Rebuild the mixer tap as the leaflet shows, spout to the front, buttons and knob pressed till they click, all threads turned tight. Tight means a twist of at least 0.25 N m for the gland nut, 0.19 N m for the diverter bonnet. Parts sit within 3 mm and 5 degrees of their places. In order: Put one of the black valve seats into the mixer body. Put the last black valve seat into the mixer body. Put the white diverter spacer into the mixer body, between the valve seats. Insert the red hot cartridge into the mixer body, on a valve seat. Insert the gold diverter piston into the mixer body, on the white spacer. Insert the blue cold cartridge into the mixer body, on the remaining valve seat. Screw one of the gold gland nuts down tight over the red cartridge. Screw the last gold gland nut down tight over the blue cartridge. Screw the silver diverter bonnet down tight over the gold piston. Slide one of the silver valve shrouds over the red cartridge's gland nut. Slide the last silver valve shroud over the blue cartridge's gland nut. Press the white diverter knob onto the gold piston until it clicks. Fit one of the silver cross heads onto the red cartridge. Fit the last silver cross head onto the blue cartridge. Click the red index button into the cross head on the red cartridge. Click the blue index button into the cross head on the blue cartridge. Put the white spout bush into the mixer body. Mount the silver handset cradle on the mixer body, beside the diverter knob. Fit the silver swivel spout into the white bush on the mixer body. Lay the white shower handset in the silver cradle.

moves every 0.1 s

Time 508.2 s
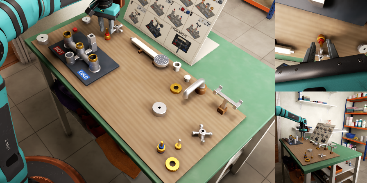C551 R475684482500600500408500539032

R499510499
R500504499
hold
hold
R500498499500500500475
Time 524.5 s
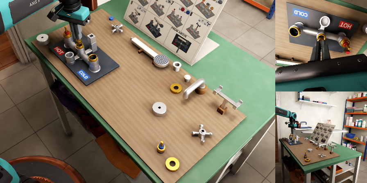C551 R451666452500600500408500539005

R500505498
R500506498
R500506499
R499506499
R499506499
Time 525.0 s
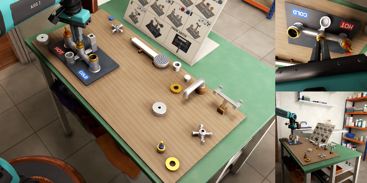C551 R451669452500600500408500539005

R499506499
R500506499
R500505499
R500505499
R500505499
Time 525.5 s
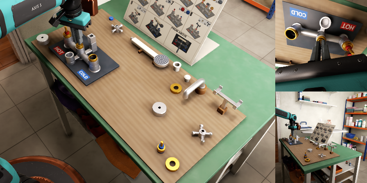C551 R451672452500600500408500539005

R500504499
R500503499
hold
R500500498500500500515
hold
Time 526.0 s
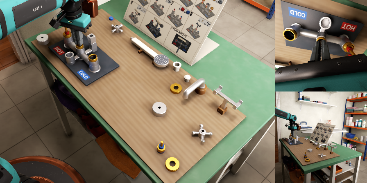C551 R451673452500600500408500539005

hold
hold
hold
hold
R500488499
R500477498
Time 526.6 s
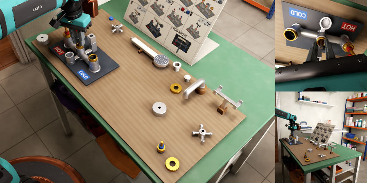C551 R451672451500600500408500539020

R504467493
R510464485
R521469471
R531476457500500500503
R539485446
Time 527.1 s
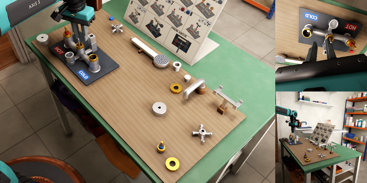C551 R458660442500600500408500539023

R542492440
R543496439
R544499439
R544499439
R544499438500500499504
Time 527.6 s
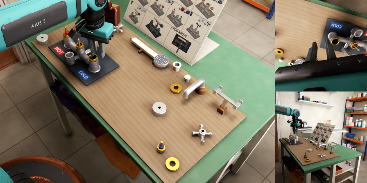C551 R475659418499600501408499539023

R544499438
R544499438499500499505
R544500439
R544500439499500499507
R544500438
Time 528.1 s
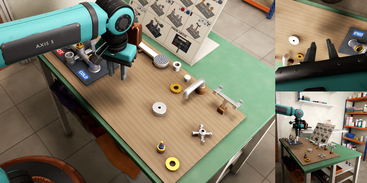C551 R493659393500600501408499539030

R544499438
R544500438
R544501438
R544503438
R544505439
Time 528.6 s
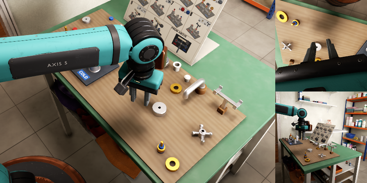C551 R510660368500600501408499539030

R543511440
R541517443
R534526453
R525532465
R514532480
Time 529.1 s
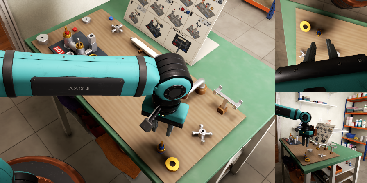C551 R524668348500600501408499539030

R506527491
R501516497
hold
hold
hold
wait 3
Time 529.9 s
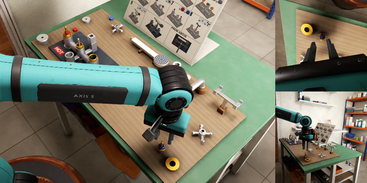C551 R525674347500600500408500539030

R498499501
hold
hold
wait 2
R499508501
R499517501
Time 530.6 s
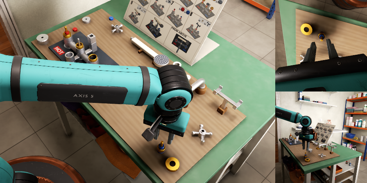C551 R525675347500600500408500539030

R498527501
R498530500
R498526500
R499519500
R499510500500500500500
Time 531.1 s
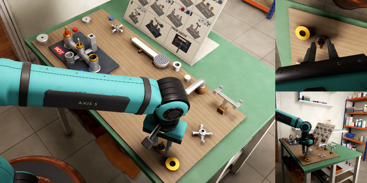C551 R525685347500600500408500539030

hold
hold
R499499500500500500477
hold
hold
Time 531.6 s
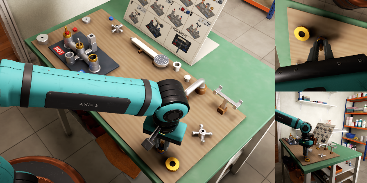C551 R525687347500600500408500539016

hold
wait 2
R499489500
R497478502
R492463510
R485455520
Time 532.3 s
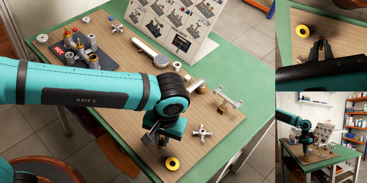C551 R524680349500600500408500539016

R476455533
R468461543
R463470550
R460477554
R459483557
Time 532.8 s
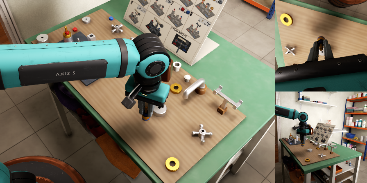C551 R511666367500600500408501539016

R459487558
R458491558
R458493558
R458495558
R458497559
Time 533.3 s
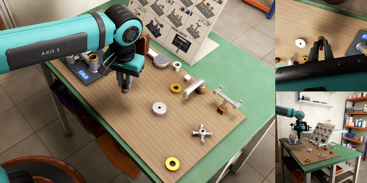C551 R495663391501600499408501539016

R458498559
R458499559
R458499558
R458499558
R458500558
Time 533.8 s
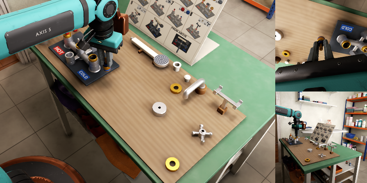C551 R479663415501600500408501539016

R459500556
R463502551
R469503543
R478508530
R487511518
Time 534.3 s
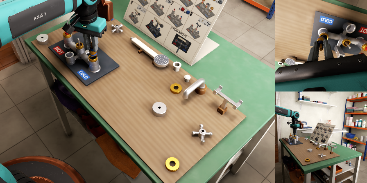C551 R466664433500600500408500539016

R494510508
hold
hold
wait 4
R500498498
hold
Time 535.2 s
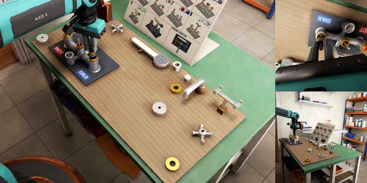C551 R466666435500600500408500539016

hold
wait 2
R499500499
R499503500
R499505500
R500506500
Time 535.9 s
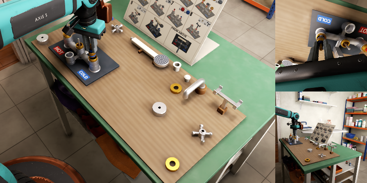C551 R466667435500600500408500539016

R500506499
R500506499
R499506499
R499506499
R499506499
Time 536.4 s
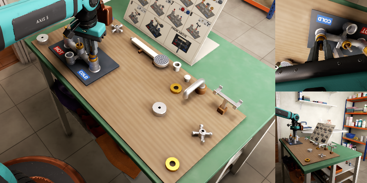C551 R466670435500600500408500539016

R500506499
R500506499
R500506499
R500505499
R499504499
